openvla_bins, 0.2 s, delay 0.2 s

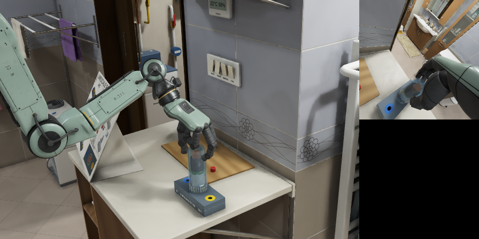R 50 92 1253, 7 92 39, 81 18 -55, 55, tips 18 17 149, 31 91 150, 8 91 150, -13 52 67. Base. Camera 753, -7 -92 -39

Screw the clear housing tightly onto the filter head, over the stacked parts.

128 128 128 124 81 107 139 128 129 128 128 128 128 128 128 128 128 128 131 128 128 128
